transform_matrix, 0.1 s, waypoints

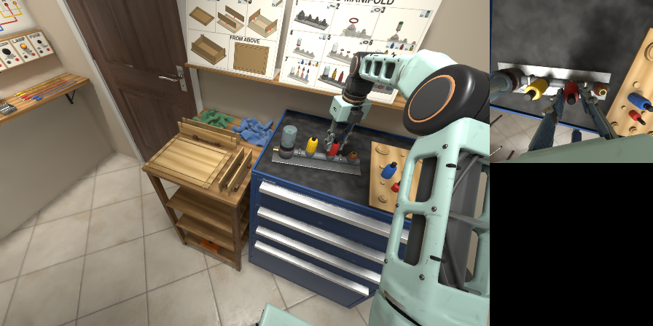R 655 102 94, 0 0 -100, 52 -85 0, 32. Base. Camera -6 167 606, 63 28 -72, 40 -92 0
matrix: 0.852 0.524 0.003 0.655 0.524 -0.852 0.000 0.102 0.003 0.001 -1.000 0.094; gripper: 0.032
base: 0.000 0.000 0.000

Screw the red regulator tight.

matrix: 0.866 0.501 -0.004 0.655 0.501 -0.866 -0.001 0.101 -0.004 -0.001 -1.000 0.094; gripper: 0.023
base: 0.000 0.001 0.000
